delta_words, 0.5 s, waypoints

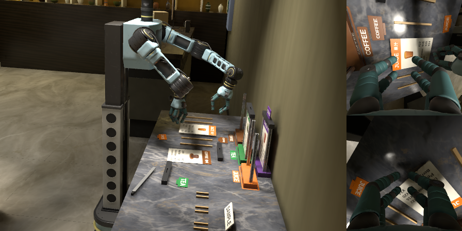R 63 726 1950, 0 100 0, 78 0 63, 14, tips 18 -15 131, 19 15 131, -19 15 131, -19 -15 131. L 277 628 1900, -34 94 4, -94 -34 10, 29, tips 19 23 131, 19 -23 131, -19 -23 131, -19 23 131. Base. Camera 782, 2 34 94, 100 -5 0

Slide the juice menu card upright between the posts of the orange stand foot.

R left 1 down 31 near 2 tipaway 0 open 1t500500500i500500500m500500500r500500500 L open 1t500500500i500500500m500500500r500500500 B500500500
